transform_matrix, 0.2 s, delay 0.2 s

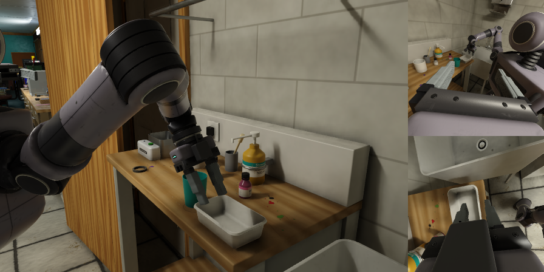R 194 -529 116, -22 -43 -88, -72 68 -16, 40. L 381 98 364, -32 -94 -12, -95 32 0, 94. Camera -379 -622 395, 95 18 -24, 19 -98 -1
right matrix: -0.665 -0.715 -0.215 0.194 -0.592 0.680 -0.432 -0.529 0.456 -0.160 -0.876 0.116; gripper: 0.040
left matrix: -0.040 -0.946 -0.321 0.381 -0.117 0.324 -0.939 0.098 0.992 0.000 -0.123 0.364; gripper: 0.094

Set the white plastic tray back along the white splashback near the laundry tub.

right matrix: -0.684 -0.696 -0.219 0.192 -0.570 0.697 -0.434 -0.537 0.455 -0.172 -0.874 0.091
